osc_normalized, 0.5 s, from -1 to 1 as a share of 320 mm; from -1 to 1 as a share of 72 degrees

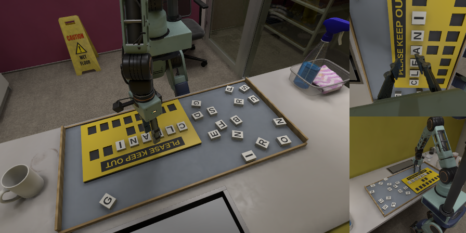R 471 -147 842, 0 -1 -100, -96 -29 0, 49. Base. Camera 904 -190 1400, -64 20 -74, 33 94 -4

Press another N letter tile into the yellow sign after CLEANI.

[0.104, 0.427, 0.005, 0.005, -0.002, 0.244, 0.29, 0.000, 0.000, 0.000]
